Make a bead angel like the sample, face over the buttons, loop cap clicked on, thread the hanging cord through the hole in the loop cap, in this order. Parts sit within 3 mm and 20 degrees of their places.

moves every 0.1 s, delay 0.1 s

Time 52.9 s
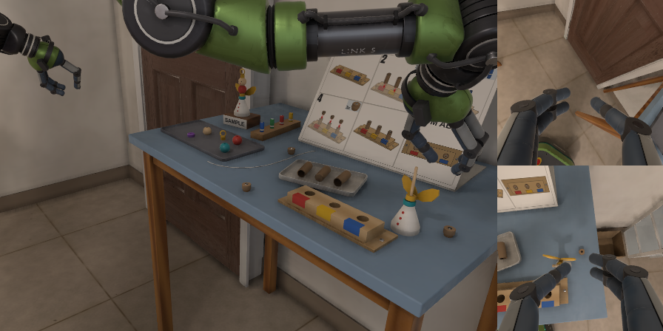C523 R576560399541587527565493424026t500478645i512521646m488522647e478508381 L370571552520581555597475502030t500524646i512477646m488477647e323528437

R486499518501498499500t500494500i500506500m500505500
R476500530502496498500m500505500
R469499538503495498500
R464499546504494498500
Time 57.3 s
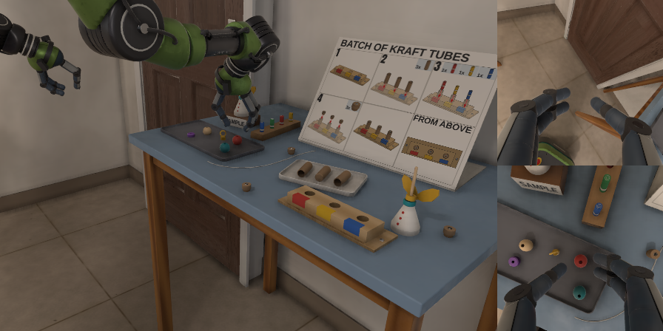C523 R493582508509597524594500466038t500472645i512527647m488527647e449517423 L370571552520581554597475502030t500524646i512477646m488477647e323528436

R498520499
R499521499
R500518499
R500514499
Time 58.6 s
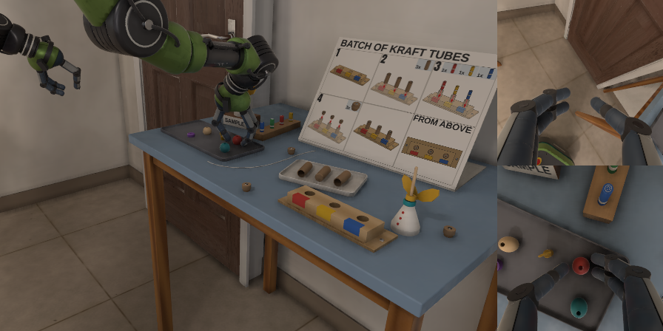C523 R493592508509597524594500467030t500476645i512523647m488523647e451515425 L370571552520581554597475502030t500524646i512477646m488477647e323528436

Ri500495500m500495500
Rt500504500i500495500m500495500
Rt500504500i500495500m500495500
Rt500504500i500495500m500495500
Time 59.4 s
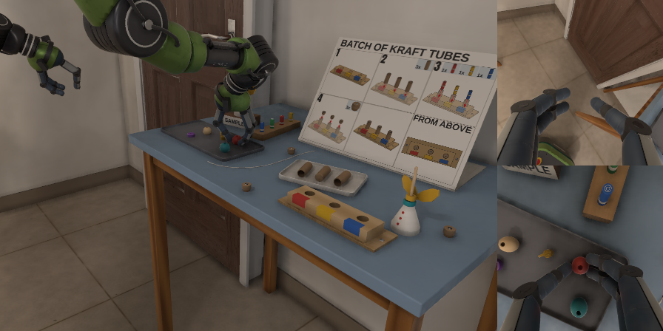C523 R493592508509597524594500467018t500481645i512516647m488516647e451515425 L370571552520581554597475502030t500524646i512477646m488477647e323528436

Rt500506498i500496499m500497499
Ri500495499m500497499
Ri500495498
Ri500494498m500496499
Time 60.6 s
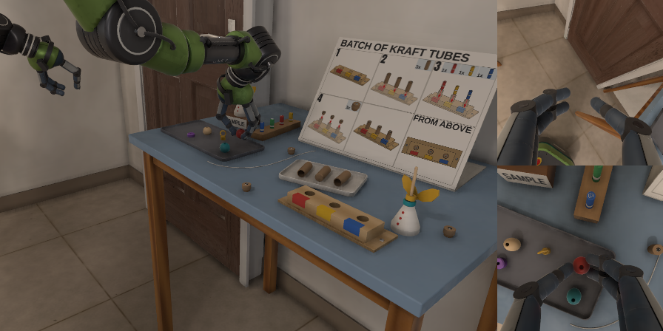C523 R496586505512596526592500460016t500483645i512517647m488515646e449518421 L370571552520581554597475502030t500524646i512477646m488477647e323528436

R519486471508520495500
R520489471507520495500
R521491471507520495500
R522491470506521494500
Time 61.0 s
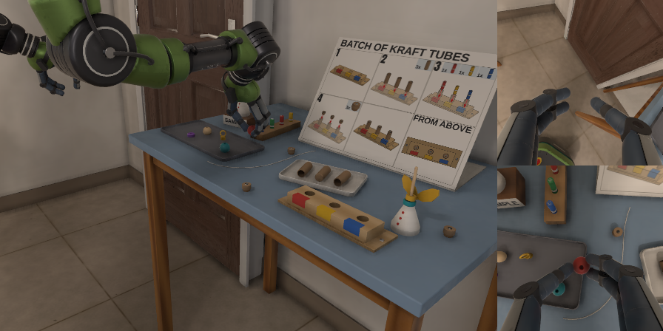C523 R503581495524592531579500439016t500483645i512516647m488515646e442523409 L370571552520581554597475502030t500524646i512477646m488477647e323528436

R521492470506521494500
R521492469505521494500
R521492469504521494500
R522491469503521494500
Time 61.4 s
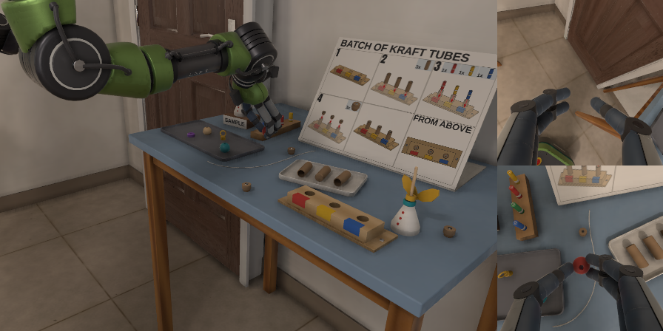C523 R511578484538588529561500421016t500483645i512517647m488515646e435526401 L370571552520581554597475502030t500524646i512477646m488477647e323528437

R523491470503522495500
R523491470502522495500
R522491469501522496500
R523491469501522496500
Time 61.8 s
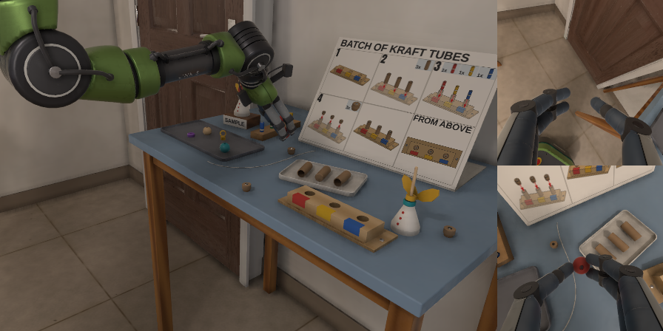C523 R521574472550584518534500406016t500483645i512517647m488515646e429528395 L370571552520581554597475502030t500524646i512477646m488477647e323528437

R523491469501522497500
R524491469500522498500
R524490469500522499500
R524490469500522500500
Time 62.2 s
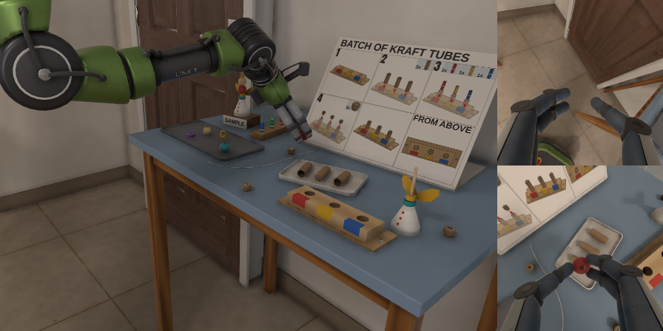C523 R529572462555583506511500401016t500483645i512517647m488515646e428528394 L370571552520581554597475502030t500524646i512477646m488477647e323528437

R524490469500522501500
R524490469500522502500
R524490469500522503500
R524491469500522504500
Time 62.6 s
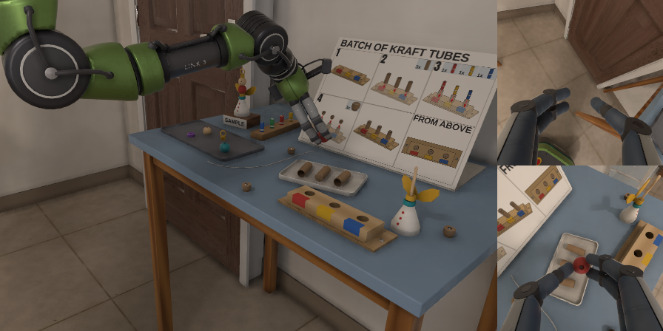C523 R538568451553584492484500401016t500483645i512517647m488515646e430528395 L370571552520581554597475502030t500524646i512477646m488477647e323528437

R524490470501522505500
R524491470502522505500i500492497
R524490470503521505500
R523491470503521506500
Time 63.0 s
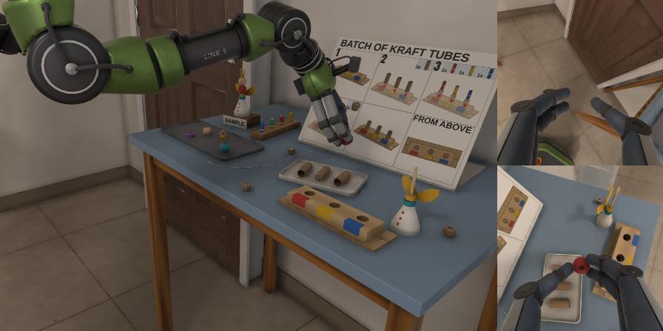C523 R548565439542588479455500411016t500483645i512516646m488515646e439526397 L370571552520581554597475502030t500524646i512477646m488477647e323528437

R523490469503521506500
R523490470504521506500
R523490470505520506500
R523491470506520506500
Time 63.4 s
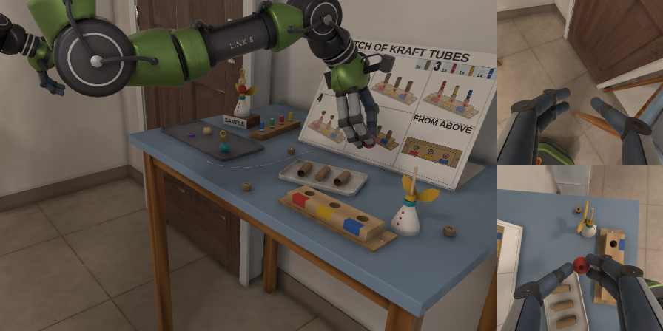C523 R556562428529592474434500425016t500483645i512516646m488515646e448523399 L370571552520581554597475502030t500524646i512477646m488477647e323528437

R523491470506520506500
R522492471506520505500
R520494474506517504500
R515498479505513503500
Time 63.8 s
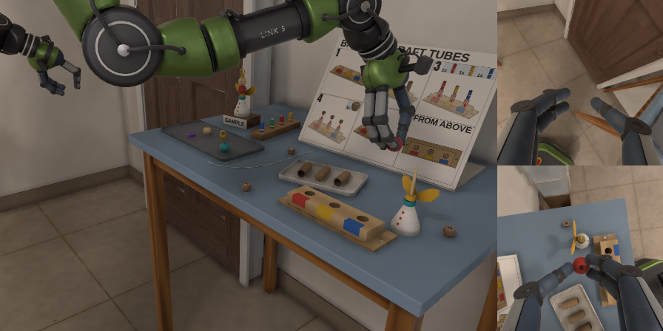C523 R564560419518595476419500441016t500483645i512516646m488515646e456520399 L370571552520581554597475502030t500524646i512477646m488477647e323528437

R510500486503508502500
hold
R501499497
hold
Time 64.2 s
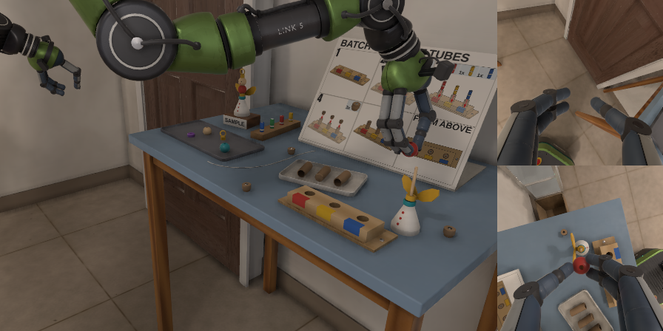C523 R567560414513597478414500449016t500483645i512516646m488515646e462518398 L370571552520581555597475502030t500524646i512477646m488477647e323528437

hold
hold
hold
R498499500
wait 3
R501500494
R505501489
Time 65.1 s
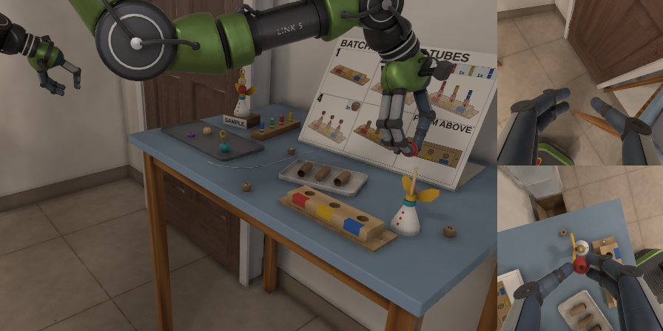C523 R567560415513597478414500449016t500483645i512516646m488515646e461518398 L370571552520581555597475502030t500524646i512477646m488477647e323528437

R506504486
R505507489
R502509493
R501508497
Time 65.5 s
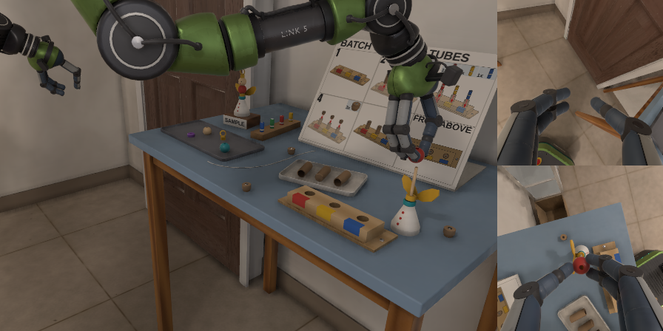C523 R569562410513597478414500449016t500483645i512516646m488515646e463518397 L370571552520581555597475502030t500524646i512477646m488477647e323528437

hold
hold
hold
hold
hold
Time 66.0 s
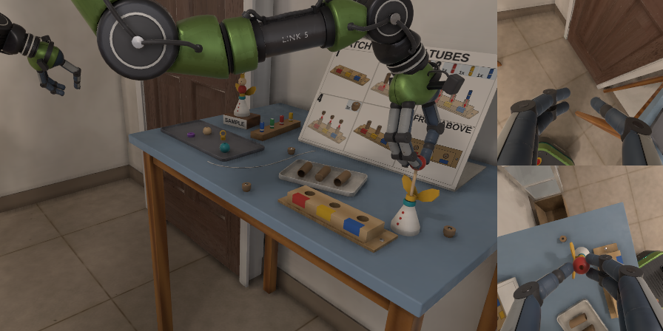C523 R570564410513597478414500449016t500483645i512516646m488515646e463518397 L370571552520581555597475502030t500524646i512477646m488477647e323528437

R499507499
R499515499
R498523500
R498524500
R498521500
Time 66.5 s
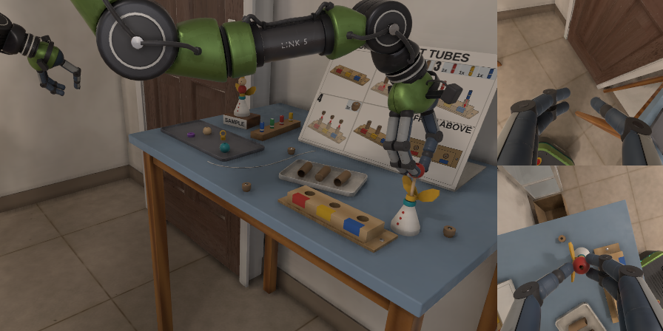C523 R570569410513597478414500449016t500483645i512516646m488515646e463518397 L370571552520581555597475502030t500524646i512477646m488477647e323528437

R499516499
hold
R499503500
hold
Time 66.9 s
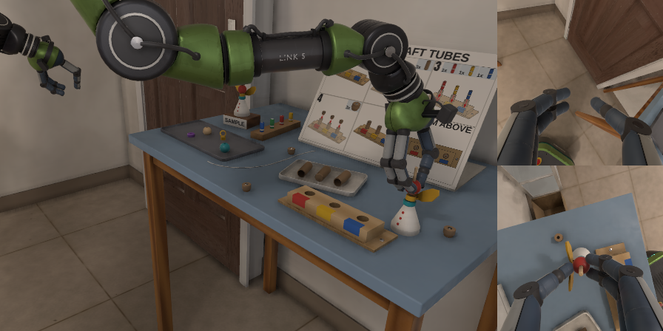C523 R570576410513597477414500449016t500483645i512516646m488515646e462518397 L370571552520581555597475502030t500524646i512477646m488477647e323528437

hold
hold
Rt500503499i500496498m500498499
Rt500499500i500499500m500499500
Rt500498500i500502500m500501500
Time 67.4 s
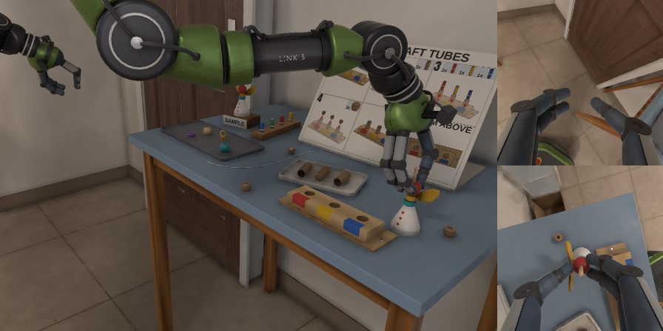C523 R570576410513597478414500449017t500482645i512517646m488515646e462518397 L370571552520581555597475502030t500524646i512477646m488477647e323528437

Rt500498500i500503500m500503500
Rt500497500i500504500m500504500
Rt500492500i500508500m500510500
Ri500508500m500509500
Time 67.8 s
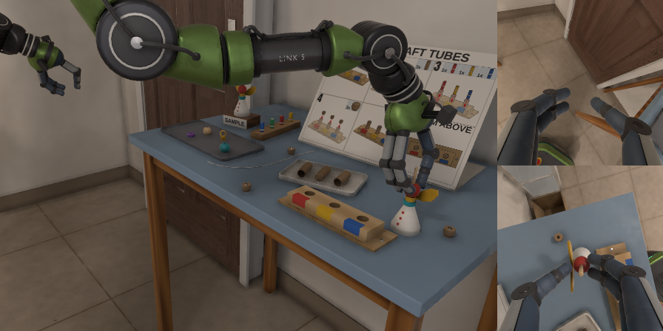C523 R570576410513597478414500449023t500479645i512520646m488518646e462518397 L370571552520581555597475502030t500524646i512477646m488477647e323528437

hold
hold
hold
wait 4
R499495499
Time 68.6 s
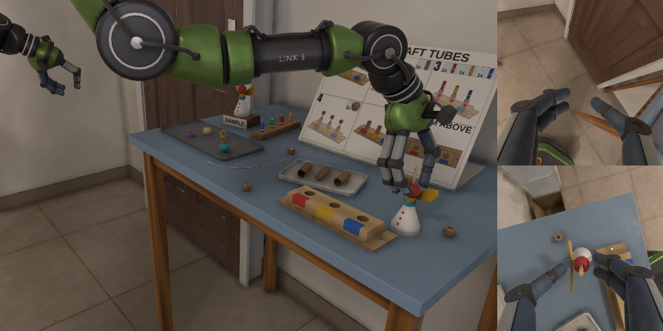C523 R570576410513597478414500449037t500472645i512527647m488526646e462518397 L370571552520581555597475502030t500524646i512477646m488477647e323528437

R499489499
R499480499
R498473499
R498470499
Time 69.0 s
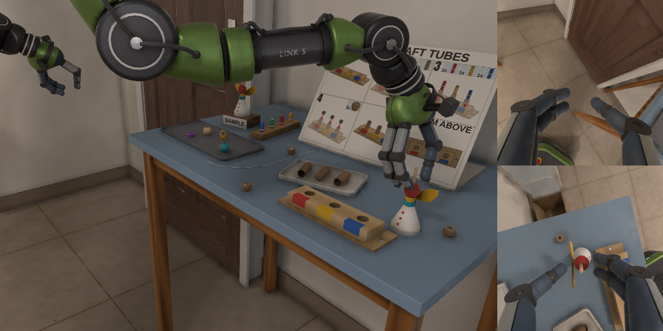C523 R570571410513597478414500449037t500472645i512527647m488526646e462518397 L370571552520581555597475502030t500524646i512477646m488477647e323528437

R498471500
R499477500
hold
hold
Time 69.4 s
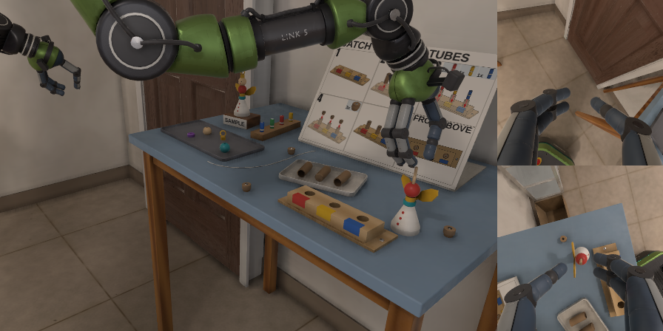C523 R569562410513597478414500449037t500472645i512527647m488526646e462518397 L370571552520581555597475502030t500524646i512477646m488477647e323528437

hold
R492499508498498499500
R484501518496496497500t500503500i500497500m500498500
R473502531494493496500t500499500i500500501m500501500
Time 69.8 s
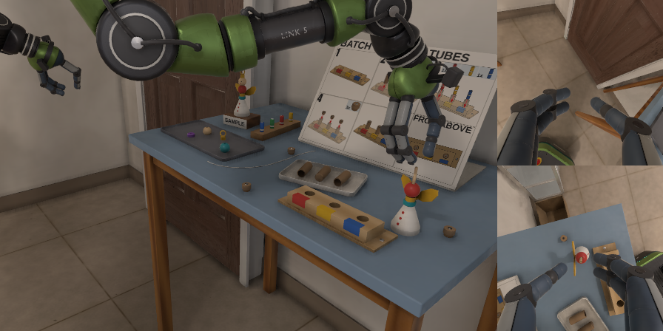C523 R568562411514596477415500448037t500472645i512527647m488526646e462518397 L370570552520581555597475502030t500524646i512477646m488477647e323528437

R466504540492490494500t500503500i500497500m500498500
R460504546491488493500t500499500i500501500m500500501
R457505549491487493500i500500499
R456505550491487493500i500501500m500501500
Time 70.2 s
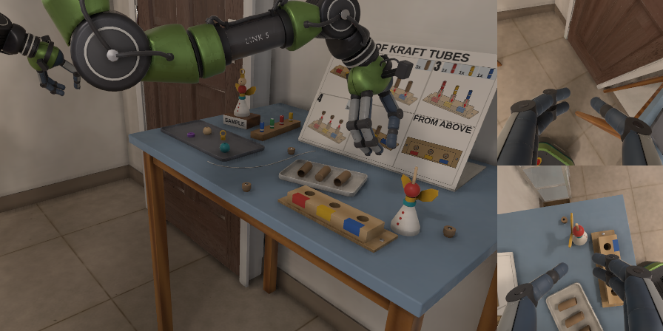C523 R557564426524592470422500438035t500474645i512526647m488526647e451522400 L370571552520581554597475502030t500524646i512477646m488477647e323528437

R456506551492487493500
R457506551494487493500
R457506551495487494500
R457505550496487495500
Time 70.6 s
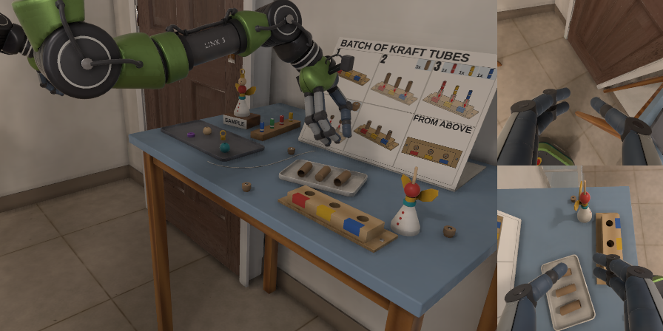C523 R542566444538586466433500426037t500473645i512526647m488526647e439526401 L370571552520581555597475502030t500524646i512477646m488477647e323528437

R457505550497487496500
R457506550498487498500
R457506550499487499500
R457506550500487500500
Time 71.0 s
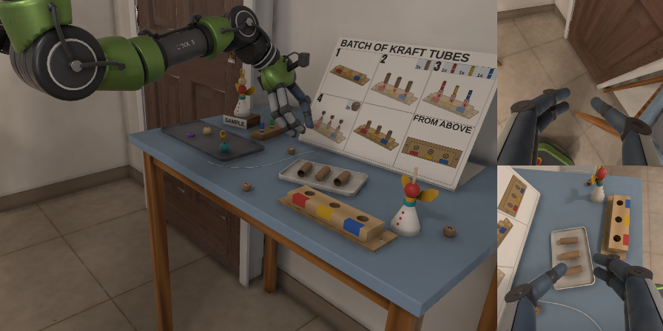C523 R526567462547583470446500416037t500473645i512526647m488526647e432527401 L370571552520581554597475502030t500524646i512477646m488477647e323528437

R458505549501487502500
R458505549502487504500
R459505549503487505500
R458505550503487506500
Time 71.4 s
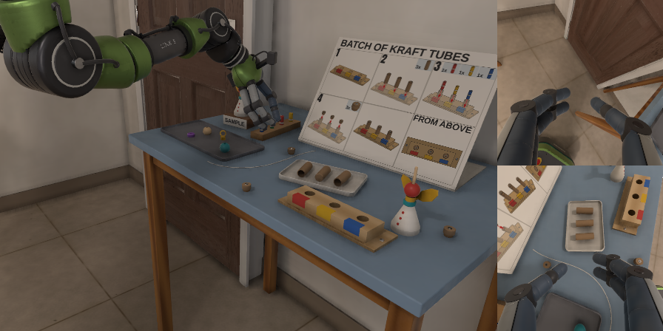C523 R509570483549585479462500408037t500473645i512526647m488526647e430527404 L370571552520581554597475502030t500524646i512477646m488477647e323528437

R459504550503487508500
R459504550503487510500
R459504549504487511500
R459504549504487512500
